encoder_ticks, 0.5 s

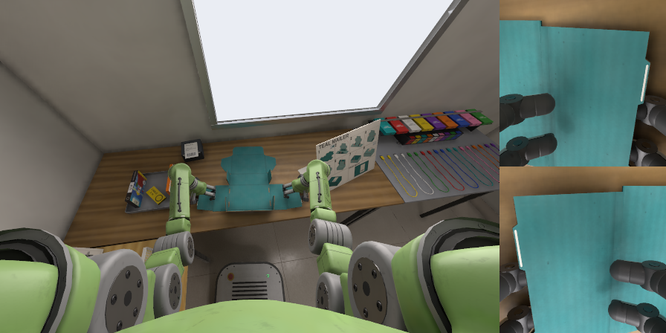R joints 14 -7 54 35 47 -103 -74, 490 -236 6, 0 26 -97, -1 97 26, 41, tips 18 -29 131, 18 28 130, -18 28 131, -18 -29 131. L joints 12 2 24 65 53 -115 -63, 488 218 6, 0 -26 -97, 0 97 -26, 41, tips 18 28 131, 18 -29 130, -18 -29 131, -18 28 131. Torso joints 779. Base. Camera 105 -2 835, 57 -1 -82, -2 -100 0
2210,1964,2660,2450,2583,871,1207,41,18,-29,131,18,28,130,-18,28,131,-18,-29,131,2182,2067,2323,2787,2647,741,1330,41,18,28,131,18,-29,130,-18,-29,131,-18,28,131,779,0,0,2048

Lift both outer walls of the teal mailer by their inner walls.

2231,1960,2700,2409,2763,802,1215,41,18,-29,131,18,28,131,-18,29,131,-18,-29,131,2207,2055,2361,2762,2839,678,1357,41,18,28,131,18,-29,130,-18,-29,130,-18,29,131,779,0,0,2048
